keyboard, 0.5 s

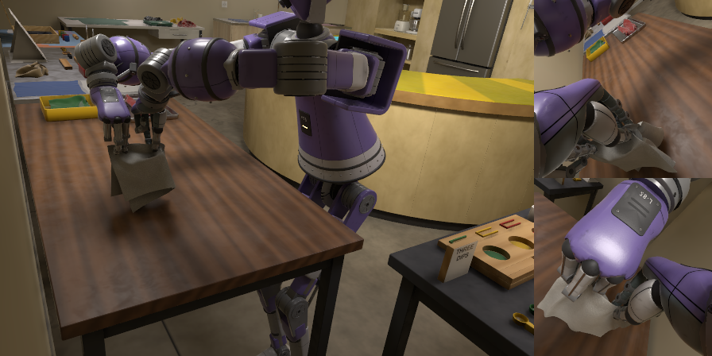R -307 368 916, 0 100 0, 53 0 -85, 0, tips 15 37 125, 24 48 125, 6 49 125, -10 43 56. L -240 368 956, 0 100 0, 52 0 -85, 0, tips 14 -38 125, 24 -52 125, 7 -53 125, -10 -43 56. Base. Camera 1409, 3 41 91, 100 -8 0

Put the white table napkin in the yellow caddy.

B -1 -57 0.0
